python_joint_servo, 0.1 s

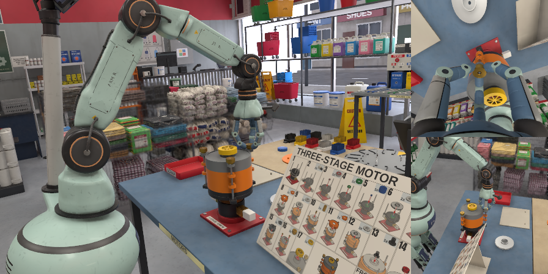R joints 11 16 99 2 58 134, 463 -87 1040, -1 0 -100, -82 -57 0, 19, tips 0 -17 146, 15 9 146, -16 8 146. Torso joints 273. Base. Camera -186 -898 1327, 50 83 -24, 85 -53 -8
arm.servo_j([0.186, 0.281, 1.722, 0.032, 1.008, 2.338])
arm.gripper.move(0.019)
arm.move_thumb(0.000, -0.017, 0.146)
arm.move_index(0.015, 0.009, 0.146)
arm.move_middle(-0.016, 0.008, 0.146)
torso.move(0.273)
base.move(0.000, 0.000, 0.000)

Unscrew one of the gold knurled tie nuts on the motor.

arm.servo_j([0.190, 0.273, 1.728, 0.037, 1.002, 2.053])
arm.gripper.move(0.004)
arm.move_thumb(0.000, 0.002, 0.136)
arm.move_index(-0.007, -0.005, 0.131)
arm.move_middle(0.008, -0.004, 0.130)
